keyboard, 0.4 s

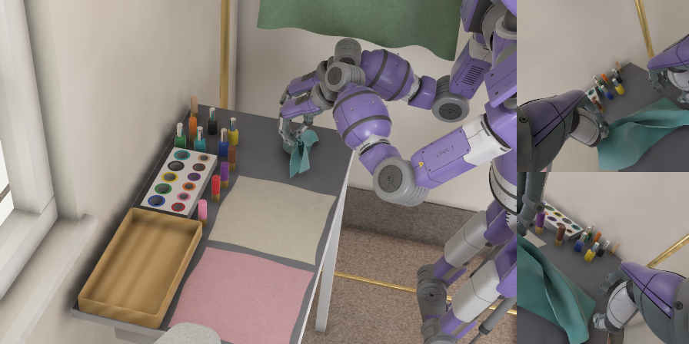R 160 1215 1733, 0 100 -1, -97 0 26, 33, tips 13 23 123, 23 71 128, 3 70 125, -13 70 122. L 140 1157 1567, 1 100 0, 97 -1 -26, 0, tips 18 -48 121, 19 -60 126, 4 -52 124, -12 -50 122. Base. Camera 1281, 3 63 78, 100 -4 0

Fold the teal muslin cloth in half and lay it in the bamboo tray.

R> a3 f28 s3 x2 thumb 1 1 1 index -1 -1 -2
